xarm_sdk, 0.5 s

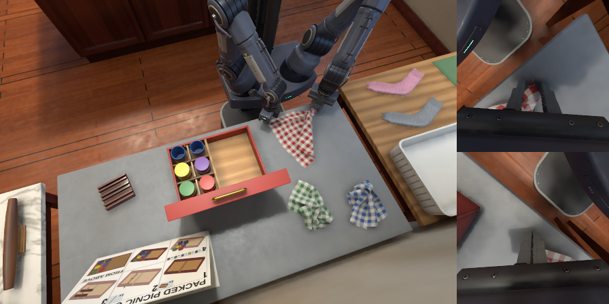R 306 -117 821, 0 0 -100, -71 71 0, 2. L 306 123 820, 0 -1 -100, 70 71 -1, 26. Base. Camera 759 -421 1730, -37 10 -93, 29 96 -2
right.set_servo_cartesian([306.3, -117.2, 820.7, 180.0, 0.0, -135.1])
right.set_gripper_position(12)
left.set_servo_cartesian([306.4, 123.0, 820.5, -179.5, 0.1, 135.3])
left.set_gripper_position(204)
base.move(0.0, 0.0, 0.0)

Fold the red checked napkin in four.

right.set_servo_cartesian([306.4, -117.0, 821.1, 180.0, 0.1, -135.0])
right.set_gripper_position(0)
left.set_servo_cartesian([302.2, 128.5, 831.7, -179.5, 0.1, 133.9])
base.move(0.0, 0.1, 0.0)
